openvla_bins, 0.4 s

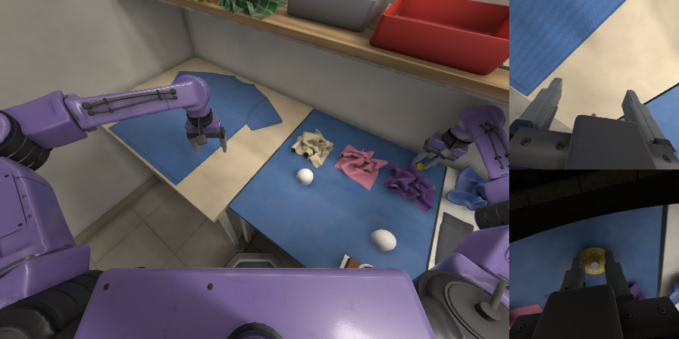R 655 -27 667, 0 54 84, 78 53 -34, 29. L -153 -77 598, 0 54 84, 100 0 0, 85. Base. Head 0 57. Camera 566, 0 -54 -84

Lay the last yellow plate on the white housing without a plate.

128 128 128 128 128 128 63 128 128 128 128 128 128 229 128 128 128 128 128
